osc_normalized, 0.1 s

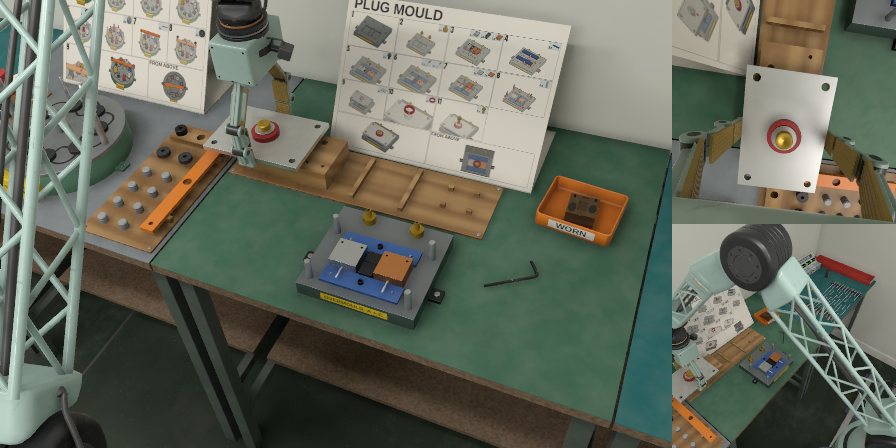R 805 200 843, 0 0 -100, -100 -1 0, 143. Base. Camera -55 -458 1672, 60 36 -72, 44 -90 -9

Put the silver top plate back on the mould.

[-0.074, -0.113, 0.051, 0.000, 0.000, 0.000, -0.47, 0.000, 0.000, 0.000]
